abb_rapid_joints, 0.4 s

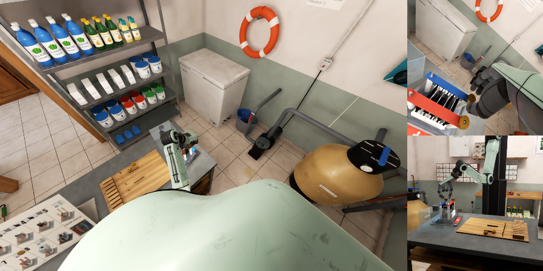R joints 24 9 107 -31 -94 51, 496 -295 172, 0 0 -100, 10 -99 0, 32, tips 19 30 149, 30 82 150, 8 81 150, -13 49 79. Torso joints 831. Base. Camera 84 -49 940, 43 -39 -82, -67 -74 0
MoveAbsJ [24.4,8.6,107.0,-31.3,-94.2,51.2], vmax, fine, tool0;
g_MoveTo 32.0;
Set_thumb [19.4,30.4,148.8];
Set_index [30.4,81.7,150.1];
Set_middle [8.3,81.4,150.1];
Set_ring [-13.4,48.6,79.5];
Set_torso [830.5];
Set_base [0.0,0.0,0.0];

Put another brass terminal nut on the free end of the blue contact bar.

MoveAbsJ [23.1,8.4,113.8,-26.4,-94.6,38.7], vmax, fine, tool0;
g_MoveTo 39.2;
Set_thumb [19.4,26.8,148.8];
Set_index [31.2,85.3,150.1];
Set_middle [8.3,84.9,150.1];
Set_ring [-13.3,48.6,78.7];
